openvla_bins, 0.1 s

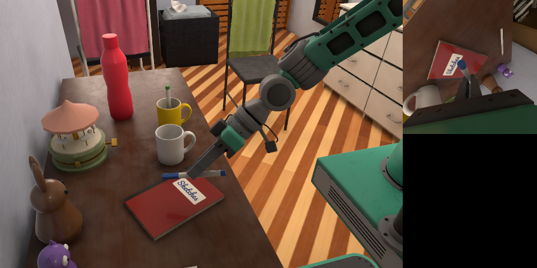R -17 89 745, -68 68 27, -10 27 -96, 7. Camera 1353, 1 -82 -58

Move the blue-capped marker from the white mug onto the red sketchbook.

129 136 132 144 110 120 17
